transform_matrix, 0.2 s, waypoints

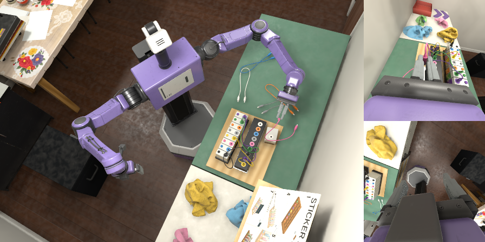R 441 -419 1209, 0 0 -100, -36 -93 0, 94. L 559 347 1061, 50 -75 -43, -84 -55 0, 11. Base. Camera 901 -167 2490, -39 6 -92, 51 84 -17
right matrix: 0.933 -0.360 -0.001 0.441 -0.360 -0.933 0.001 -0.419 -0.002 -0.001 -1.000 1.209; gripper: 0.094
left matrix: 0.235 -0.836 0.496 0.559 -0.361 -0.549 -0.754 0.347 0.903 -0.002 -0.430 1.061; gripper: 0.011
base: 0.000 0.000 0.000

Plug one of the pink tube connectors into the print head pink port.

right matrix: 0.937 -0.350 -0.003 0.441 -0.350 -0.937 -0.003 -0.419 -0.001 0.004 -1.000 1.209
left matrix: 0.251 -0.821 0.513 0.513 -0.365 -0.571 -0.735 0.267 0.896 -0.002 -0.443 0.962; gripper: 0.000
